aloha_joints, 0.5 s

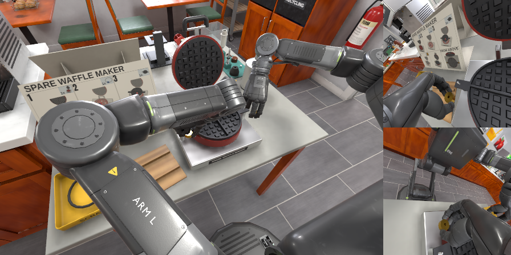R joints 108 33 -96 78 135 -95 -96, 475 -135 920, 0 0 -100, -79 61 0, 19, tips 15 30 124, 25 66 125, 5 62 125, -10 43 56, -22 42 51. L joints 121 26 -106 113 79 -101 130, 477 127 920, 0 0 -100, -67 -74 1, 20, tips 15 -30 124, 23 -66 125, 6 -64 125, -10 -42 56, -22 -41 51. Torso joints 193. Base. Camera 133 266 1394, 59 -25 -77, -39 -92 0
[2.113, 0.461, -1.851, 1.971, 1.374, -1.770, 2.273, 0.21, 0.015, -0.030, 0.124, 0.023, -0.066, 0.125, 0.006, -0.064, 0.125, -0.010, -0.042, 0.056, -0.022, -0.041, 0.051, 1.886, 0.574, -1.684, 1.354, 2.355, -1.660, -1.682, 0.20, 0.015, 0.030, 0.124, 0.025, 0.066, 0.125, 0.005, 0.062, 0.125, -0.010, 0.043, 0.056, -0.022, 0.042, 0.051, 0.193, 0.000, 0.000, 0.000]

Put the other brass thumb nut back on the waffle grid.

[2.126, 0.344, -1.943, 1.678, 1.471, -1.767, 2.321, 0.05, 0.016, -0.046, 0.119, 0.022, -0.057, 0.123, 0.006, -0.056, 0.122, -0.010, -0.041, 0.057, -0.021, -0.041, 0.051, 1.889, 0.276, -1.780, 0.873, 2.275, -2.005, -2.273, 0.04, 0.017, 0.046, 0.119, 0.023, 0.056, 0.123, 0.005, 0.056, 0.122, -0.011, 0.043, 0.056, -0.021, 0.041, 0.051, 0.193, 0.000, 0.000, 0.000]
